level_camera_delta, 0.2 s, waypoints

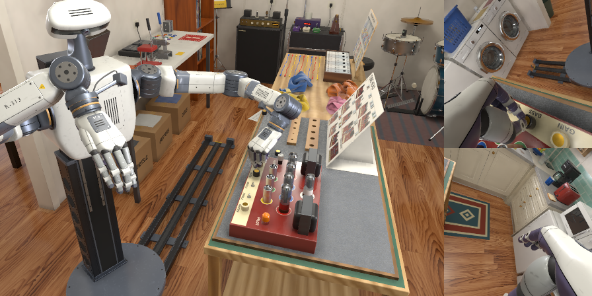R -225 454 650, 0 100 0, 70 0 -71, 96, tips 15 -12 123, 21 106 124, 4 106 125, -13 107 122, -28 104 102. L 132 680 1030, 0 100 0, 80 -1 60, 0, tips 15 -40 123, 17 -52 125, 6 -44 66, -10 -42 58, -22 -41 53. Base. Camera 788, 1 51 86, 100 -2 0

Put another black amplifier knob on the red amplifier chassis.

R499500501 L504481532500484500519t500516501i498480500m500500506r500501505l500500503 B500500500
